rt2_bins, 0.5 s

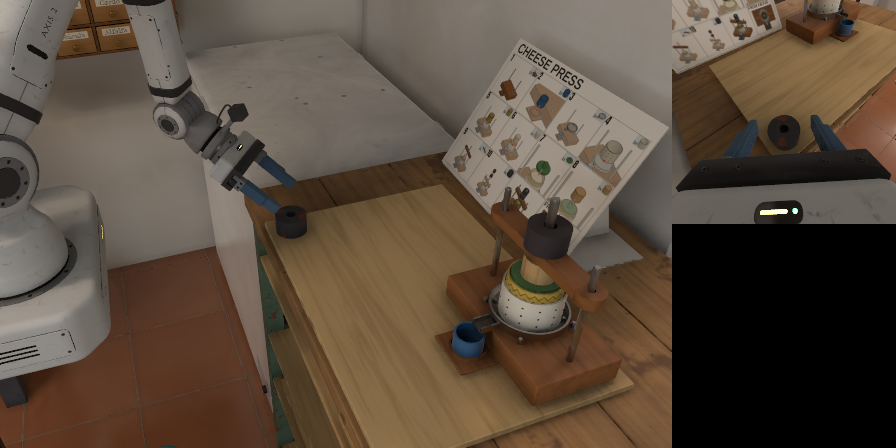R 480 124 92, 66 -45 -61, -56 -83 0, 74. Camera 274 -793 694, 26 77 -58, 95 -33 -1

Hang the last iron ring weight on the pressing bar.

0 124 129 123 128 127 129 83
